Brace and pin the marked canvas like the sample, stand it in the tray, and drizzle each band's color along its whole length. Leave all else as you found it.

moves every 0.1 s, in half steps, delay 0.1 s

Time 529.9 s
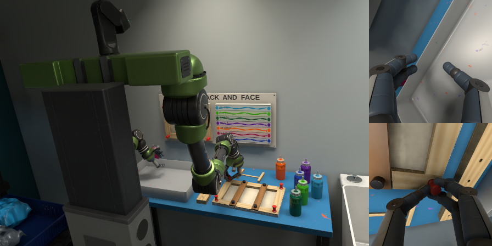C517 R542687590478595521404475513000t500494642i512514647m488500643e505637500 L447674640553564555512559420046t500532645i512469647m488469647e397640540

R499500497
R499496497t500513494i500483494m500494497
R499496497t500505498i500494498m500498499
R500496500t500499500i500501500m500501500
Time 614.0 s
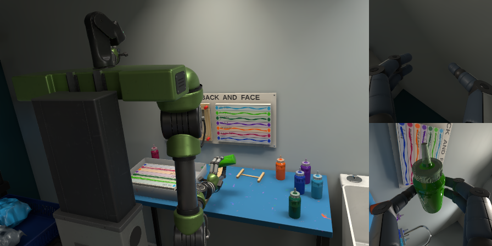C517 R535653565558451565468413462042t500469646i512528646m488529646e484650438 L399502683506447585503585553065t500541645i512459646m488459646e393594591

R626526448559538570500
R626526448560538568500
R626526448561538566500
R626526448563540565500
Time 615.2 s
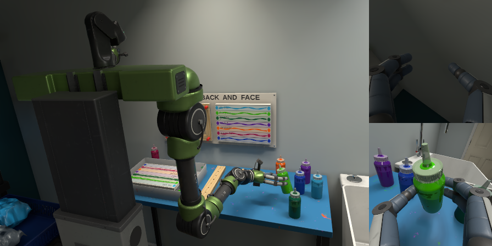C517 R600668538595522480483484403042t500470646i512528646m488529646e491653463 L399502683506447585503585553065t500541645i512459646m488459646e392594591

R557544474533518521500
R525548487
R508544494505504504500
R501528498
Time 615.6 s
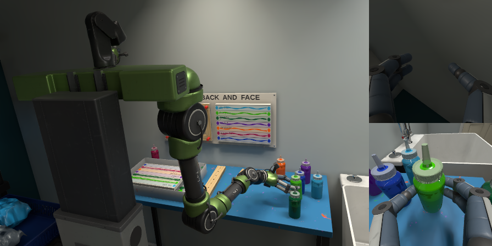C517 R608676535591534477476496403042t500470646i512528646m488529646e495652467 L399502683506447585503585553065t500541645i512459646m488459646e392595591

hold
hold
hold
hold
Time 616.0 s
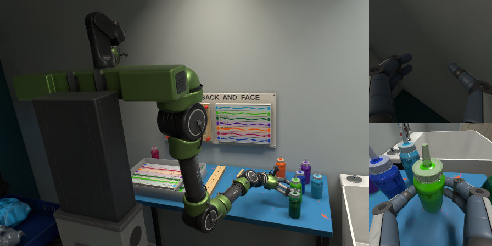C517 R608678535591534476476496403042t500470646i512528646m488529646e495652467 L399502683506447585503585553065t500541645i512459646m488459646e392595591

hold
R499498497
hold
hold
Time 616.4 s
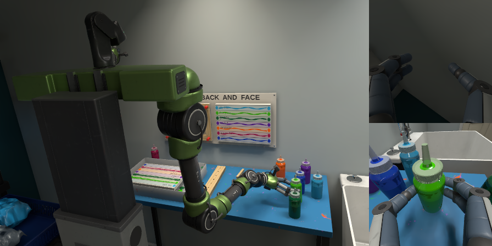C517 R608678535591534476476496403042t500470646i512528646m488529646e495652467 L399502683506447585503585553065t500541645i512459646m488459646e392595591

Rt500505499i500497499m500496499
R498498499t500499500i500499500m500499500
Rt500498500i500501500m500502500
Rt500497500i500503500m500503500
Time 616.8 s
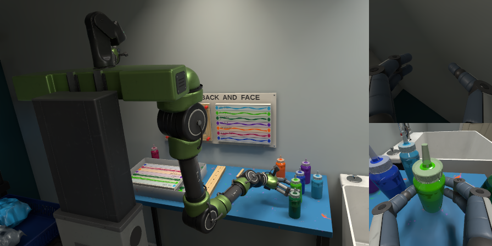C517 R608678535591534476476496403045t500468646i512529646m488530646e495652467 L399502683506447585503585553065t500541645i512459646m488459646e392595591

Rt500497500i500504500m500504500
Rt500493500i500508500m500508500
Rt500491500i500510500m500509500
Rt500493500
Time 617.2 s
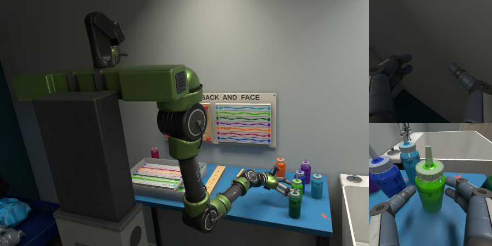C517 R608678535591534476476496403058t500462646i512536646m488537646e495652467 L399502683506447585503585553065t500541645i512459646m488459646e392595591

hold
hold
R490496499
R473490504
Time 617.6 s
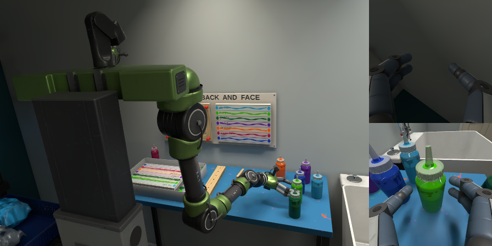C517 R607678535591534476476496403065t500458646i512541646m488540646e495652467 L399502683506447585503585553065t500541645i512459646m488459646e393595591

R448470511500498500500t500501500i500499500m500499500
R423446517500496500500
R428426515501486504500
R465420503498474508500
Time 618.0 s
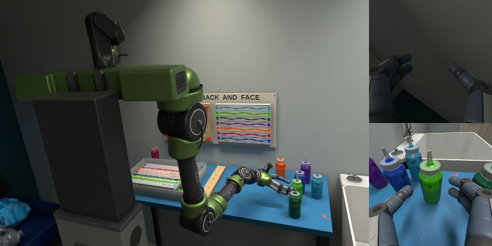C517 R597671538591534479479496402064t500459646i512540646m488540646e491653463 L399502683506447585503585553065t500541645i512459646m488459646e393595591

R507422490497462510500
R535434484497454510500
R546450481497448510500
R550466482497446510500
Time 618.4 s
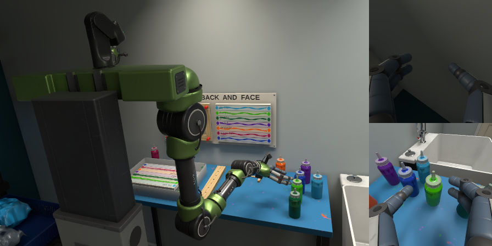C517 R600660537592540500502493400064t500459646i512540646m488540646e488653460 L399502683506447585503585553065t500541645i512459646m488459646e393595591

R552476481497446510500
R566482479498436512500
R581484476497422516500
R598488471496408518500
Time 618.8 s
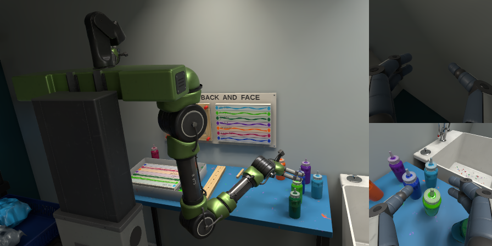C517 R610657534583547530537492408064t500459646i512540646m488540646e496652463 L399502683506447585504585553065t500541645i512459646m488459646e392595591

R603494468496402520500
R595514467496408520500
R581538471494416517500
R557556479495430515500
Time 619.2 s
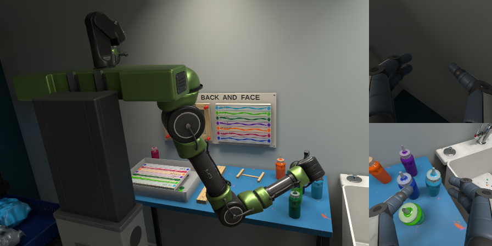C517 R626659530551556565580496440064t500459646i512540646m488540646e528644467 L400502683506447585503585553065t500541645i512459646m488459646e392595591

R532560485496452511500
R511552493498472508500
R499532497
hold
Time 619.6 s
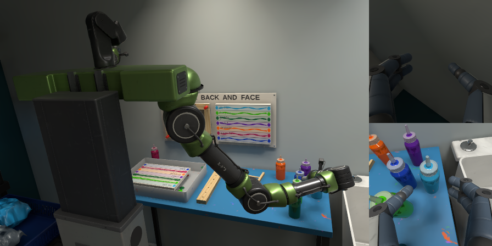C517 R630668528533558574591500460064t500459646i512540646m488540646e542635467 L400502683506447585503585553065t500541645i512459646m488459646e392595591

hold
hold
R498500499
hold
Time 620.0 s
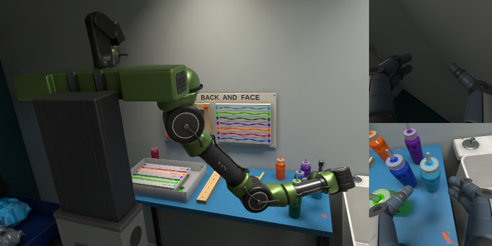C517 R630669528533559574592500460064t500459646i512540646m488540646e543635467 L399502683506447585503585553065t500541645i512459646m488459646e392595591

R501506509
R508514520
R516528537
R523538547
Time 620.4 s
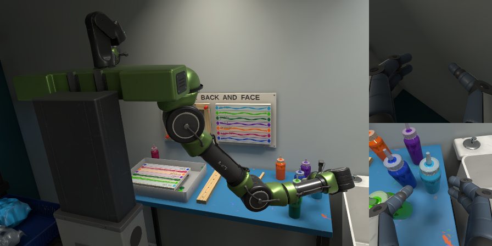C517 R631671531533559574592500460064t500459646i512540646m488540646e544633468 L399502683506447585503585553065t500541645i512459646m488459646e392595591

R524538550
R520534542t500503500i500497500m500498500
R512520527t500511500i500489500m500489500
R505508512t500512500i500488500m500488500
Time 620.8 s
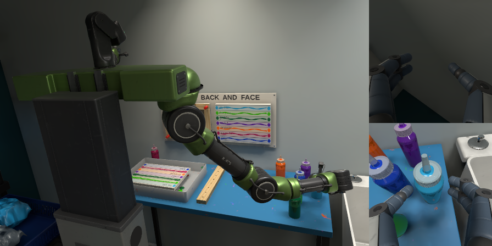C517 R635678539532559574592500460059t500462646i512537646m488537646e550628472 L400502683506447585503585553065t500541645i512459646m488459646e392595591

Rt500512500i500488500m500488500
Rt500501499i500501500m500501500
Rt500502499i500501500m500500499
R498498499t500506498i500499499m500497499
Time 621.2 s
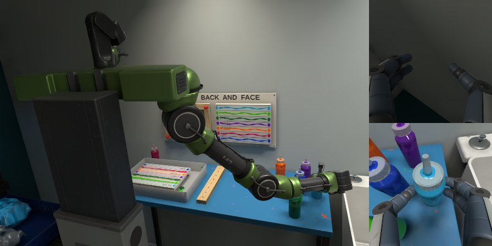C517 R636678539533559574591500460046t500468645i512531647m488531647e551627473 L399502683506447585503585553065t500541645i512459646m488459646e392595591

Rt500508498i500495499m500495499
hold
R498482499t500508498i500493499m500493499
R498460499t500507499m500492499
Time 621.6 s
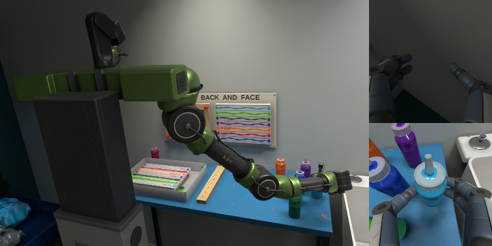C517 R636678540533559574591500460043t500471645i512530646m488531646e551628473 L399502683506447585503585553065t500541645i512459646m488459646e392595591

R498418499501500498500
R498378499502498494500
R496346499501498492500
R494332498501496490500
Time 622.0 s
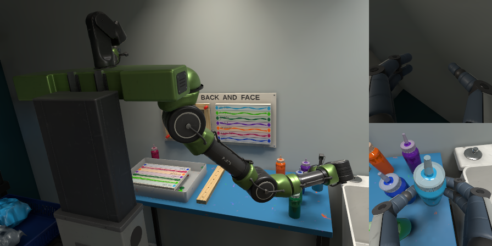C517 R636661540534558574592498460042t500470645i512529646m488530646e549629472 L400502683506447585503585553065t500541645i512459646m488459646e392595591

R478334503501494484500
R454344512502492475500
R414382527502488463500
R378426540501486452500
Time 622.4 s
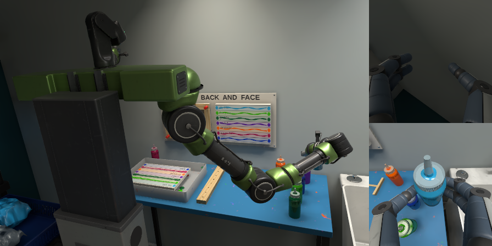C517 R630635542538554575592486463042t500470645i512529646m488530646e546631473 L400502683506447585503585553065t500541645i512459646m488459646e392595591

R349470550501482446500
R338494553501482444500
R335506554501482444500
R336512552501482444500
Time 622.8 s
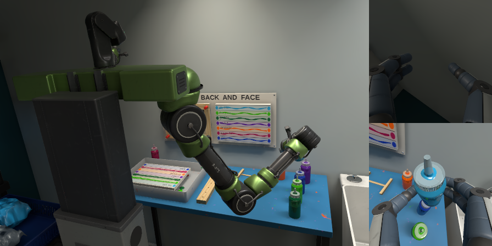C517 R605632551545540579586458472042t500470645i512529646m488530646e525644473 L399502683506447585503585553065t500541645i512459646m488459646e392595591

R336512552501482444500
R336514552501482444500
R338514553501482444500
R339514551501482444500
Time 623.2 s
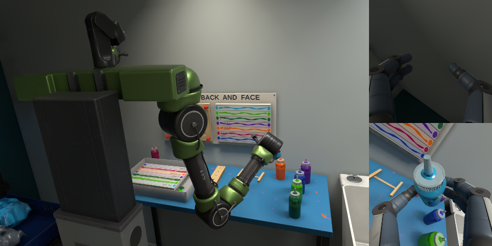C517 R577634560548525584570432480042t500470645i512529646m488529646e501652468 L399502683506447585503585553065t500541645i512459646m488459646e393594591

R339514551499482443500
R339514551499482445500
R340514551499482445500
R342514552501480446500
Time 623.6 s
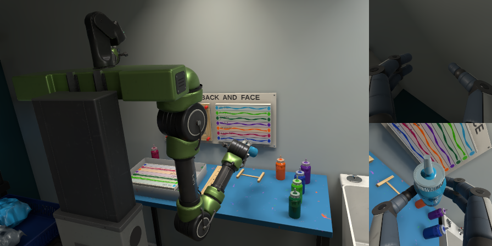C517 R550637569545510589546412486042t500470645i512529646m488529646e485653456 L399502683506447585504585553065t500541645i512459646m488459646e393594591

R342514552501480444500
R340516551501480444500
R340516551501482444500
R340516551501482444500
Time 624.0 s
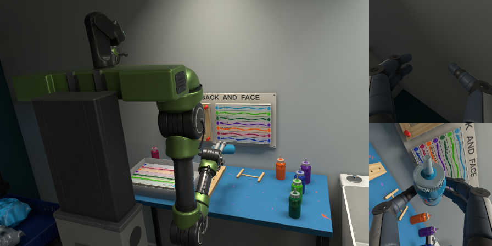C517 R524639579537496593517402490042t500470645i512529646m488529646e484652446 L399502683506447585504585553065t500541645i512459646m488459646e393594591

R340512553501482444500
R340514553499480443500
R340512553499482443500
R342512552499482443500
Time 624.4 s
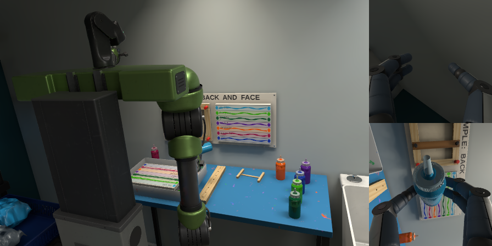C517 R496641588524486596485402490042t500470645i512529646m488529646e489652449 L399502683506447585503585553065t500541645i512459646m488459646e393594591

R342512552501482444500
R342512552501482444500
R342512552501482444500
R342510552499482443500
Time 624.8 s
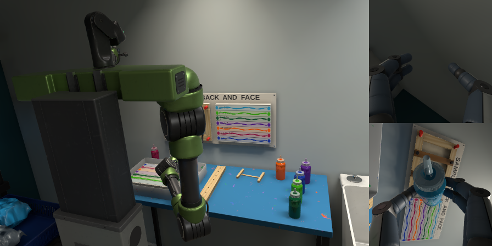C517 R469644598509480598455412486042t500470645i512529646m488529646e487653461 L399502683506447585504585553065t500541645i512459646m488459646e393594591

R344510553499482443500
R344510553499482445500
R344512553499482445500
R344512553499482445500
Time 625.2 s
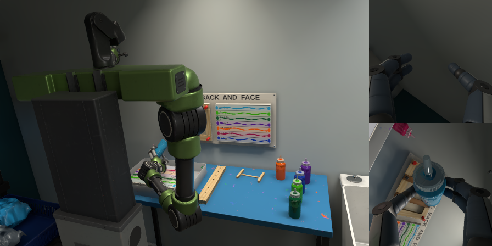C517 R442646607492481598431430481042t500470645i512529646m488529646e479651475 L399502683506447585504585553065t500541645i512459646m488459646e393594591

R344510553499482443500
R344510553499482443500
R345508551501482446500
R352510549500482448500
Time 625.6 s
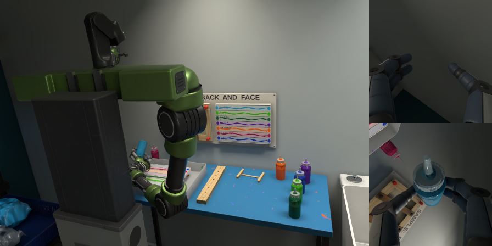C517 R415648616477486596414456473042t500470645i512529646m488529646e465645489 L399502683506447585504585553065t500541645i512459646m488459646e393594591

R383518536501486458500
R426528522498490472500
R466526508
R491514501499498496500
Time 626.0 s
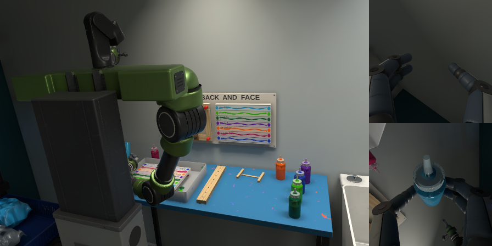C517 R399653622468491594409474467042t500470645i512529646m488529646e456639497 L398502684506447585504585553065t500541645i512459646m488459646e393594591

hold
hold
R501498498
hold
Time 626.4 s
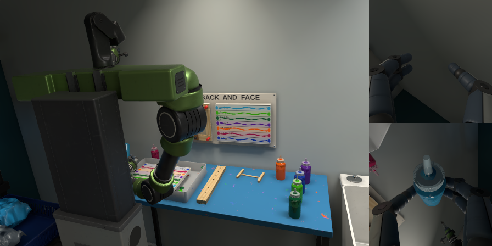C517 R399653622468491594409474467042t500470645i512529646m488529646e455638498 L399502683506447585504585553065t500541645i512459646m488459646e393594591

hold
R517496493t500512497i500494499m500492498
R537496484t500521493i500487497m500485496
R566498471t500528489i500480494m500478493
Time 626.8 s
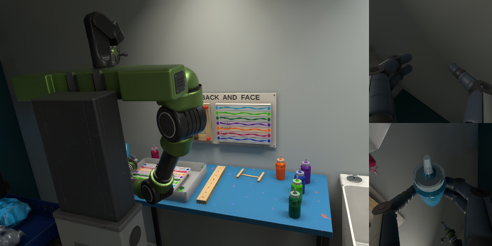C517 R401653621468491594409474467041t500471645i512529646m488529646e457640497 L399502684506447585504585553065t500541645i512459646m488459646e393594591

R589498459i500479494
R605498450t500527490i500478494m500476493
R610496447
R610496445
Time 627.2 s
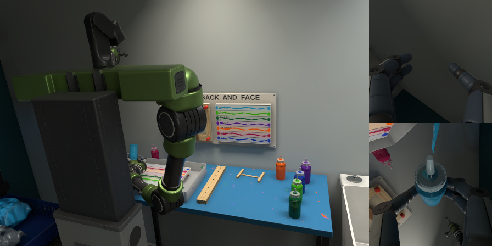C517 R417654614468492594409474467039t500473644i512529646m488529646e469647486 L399502683506447585504585553065t500541645i512459646m488459646e393594591

R610498445
R607498448
R602498451
R595498453
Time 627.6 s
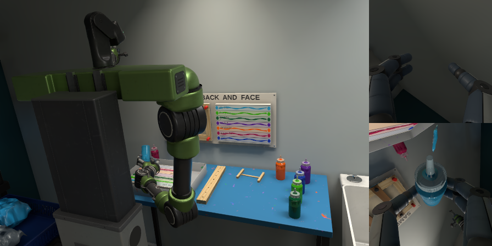C517 R435653606468492594409474467039t500473644i512529646m488529646e480652473 L399502683506447585504585553065t500541645i512459646m488459646e393595591

R590498456
R586498456
R585498458
R585498458
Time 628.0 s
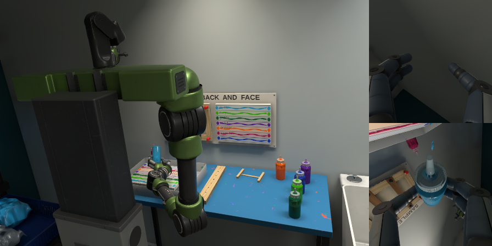C517 R449653599468492594409474467039t500473644i512529646m488529646e487653461 L399502683506447585504585553065t500541645i512459646m488459646e393595591

R585498458
R585498458
R585498458
R575498463
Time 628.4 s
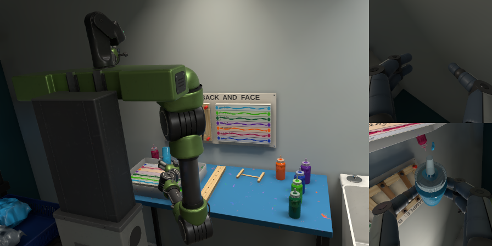C517 R464654592468492594409474467039t500473644i512529646m488529646e490653451 L399502683506447585504585553065t500541645i512459646m488459646e393595591

R560496469
R536496480
hold
hold
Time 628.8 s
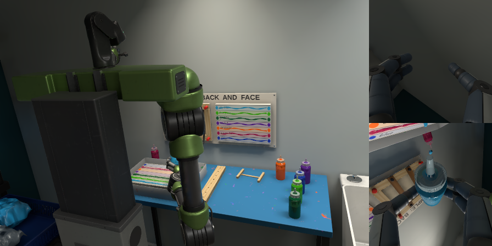C517 R471653589468491594409474467039t500473644i512529646m488529646e491652445 L399502683506447585503585553065t500541645i512459646m488459646e393595591

hold
hold
hold
hold
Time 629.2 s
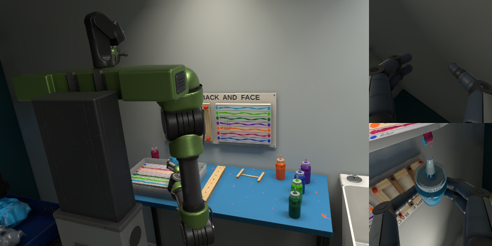C517 R471653589468491594409474467039t500473644i512529646m488529646e491652445 L399502683506447585504585553065t500541645i512459646m488459646e393595591

hold
hold
hold
hold
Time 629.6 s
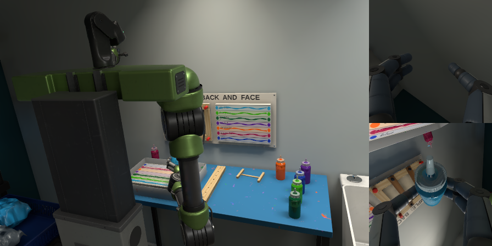C517 R471653589468491594409474467039t500473644i512529646m488529646e491652445 L399502683506447585504585553065t500541645i512459646m488459646e393594591

hold
Rt500525491i500477493m500476492
hold
hold
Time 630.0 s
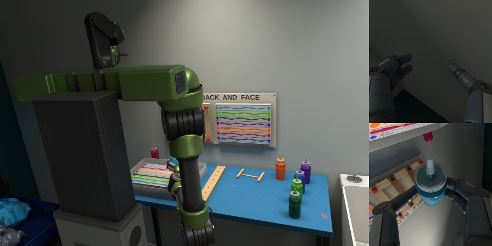C517 R471653589468491594409474467039t500473644i512529646m488529646e491652445 L399502683506447585504585553065t500541645i512459646m488459646e393594591

hold
hold
hold
R501480496t500523492i500480494m500479493
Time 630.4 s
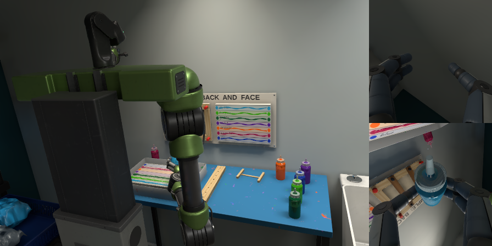C517 R471653589468491594409474467039t500473644i512529646m488529646e491652445 L399502683506447585504585553065t500541645i512459646m488459646e393595591

R501456496499500502500t500518495i500484496m500483495
R501414498500502506500t500514497i500487497m500485496
R505382497500504513500t500512498i500488497m500487497
R525364489500508525500t500511498i500490498m500489497
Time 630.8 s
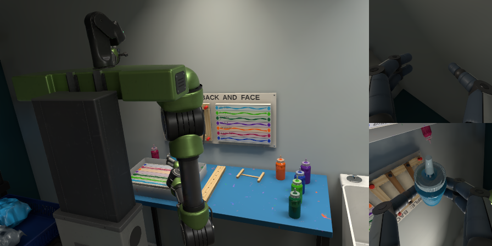C517 R472642589469491595410471468040t500471645i512529646m488529646e491652446 L399502683506447585504585553065t500541645i512459646m488459646e393595591

R555370480500514538500t500511498i500491498m500490497
R595408467501520555500t500510498i500492498m500491498
R625452458501524568500t500510498i500493498m500492498
R646490452501526576500t500509498
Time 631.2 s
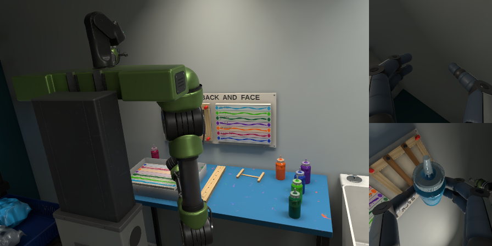C517 R485625585482484597418447477041t500470645i512528646m488529646e489652445 L399502683506447585504585553065t500541645i512459646m488459646e393595591

R653508449500526578500i500494499
R655514449500528578500m500493498
R653516449501528576500
R653516450501528576500
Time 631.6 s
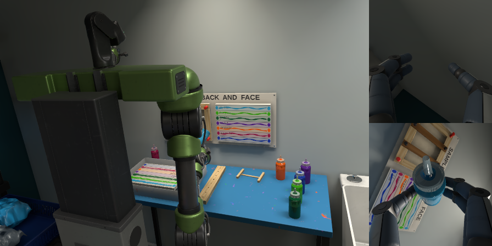C517 R511627577506482598447416487041t500470645i512529646m488529646e484651439 L399502683506447585503585553065t500541645i512459646m488459646e393595591

R653516450501526576500t500509499i500494499m500493499
R654516451500526578500
R654514451500526578500
R654514451501528576500t500509498
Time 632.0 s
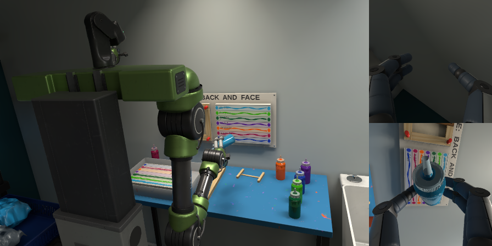C517 R538630569527489596487401492042t500470646i512529646m488529646e479651445 L399502683506447585504585553065t500541645i512459646m488459646e393594591

R654514451501528576500
R654514451501528576500
R654512451501526576500
R656512452498526577500
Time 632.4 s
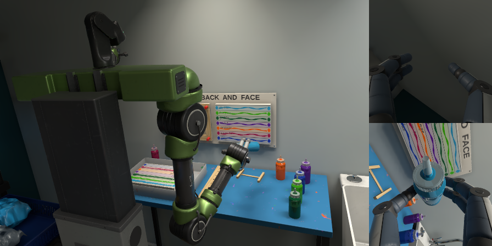C517 R564633561544505590530405491042t500470646i512529646m488529646e487653459 L399502683506447585503585553065t500541645i512459646m488459646e392594591

R656512452498526577500
R657512450499528575500
R657512450499528575500
R657512450501528576500
